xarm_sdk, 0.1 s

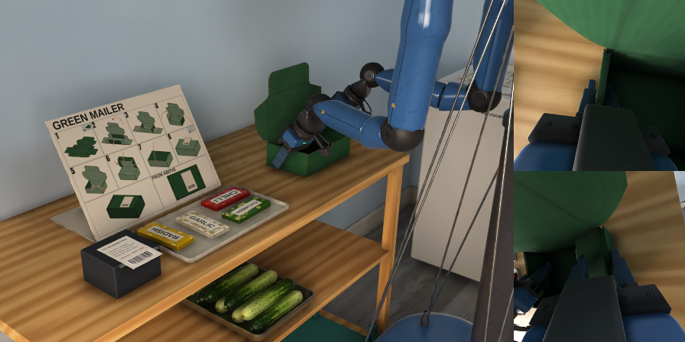R 525 -96 75, 55 25 -80, -1 -95 -31, 44. L 533 119 24, 54 8 -84, -1 -99 -10, 17. Base. Camera -524 1486 731, 59 -70 -39, -77 -64 0
right.set_servo_cartesian([525.2, -95.5, 75.3, -158.7, -31.3, -12.0])
right.set_gripper_position(402)
left.set_servo_cartesian([532.8, 119.5, 24.3, -173.1, -32.2, -4.2])
left.set_gripper_position(151)
base.move(0.0, 0.0, 0.0)

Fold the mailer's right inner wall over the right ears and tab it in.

right.set_servo_cartesian([529.8, -91.0, 65.5, -172.8, -32.7, -4.5])
right.set_gripper_position(400)
left.set_servo_cartesian([533.0, 119.8, 15.1, -171.0, -32.8, -5.3])
left.set_gripper_position(88)
base.move(0.0, 0.1, 0.0)
